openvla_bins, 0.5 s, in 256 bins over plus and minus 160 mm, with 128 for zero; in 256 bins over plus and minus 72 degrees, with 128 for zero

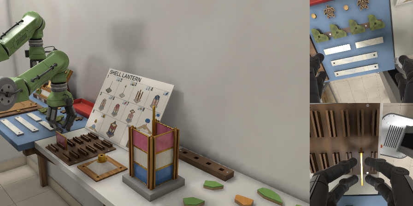R -359 94 1227, -1 96 30, -74 19 -64, 12, tips 18 -14 147, 18 14 146, -18 14 147, -18 -14 147. L -524 -109 1437, -1 95 30, 47 27 -84, 126, tips 18 74 147, 18 -74 147, -18 -74 147, -18 74 147. Base. Camera 561, 1 -95 -30

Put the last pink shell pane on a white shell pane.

120 149 142 128 128 128 24 128 128 128 128 128 128 128 128 128 128 128 128 128 128 128 128 128 128 255 128 128 128 128 128 128 128 128 128 128 128 128 128 128 128
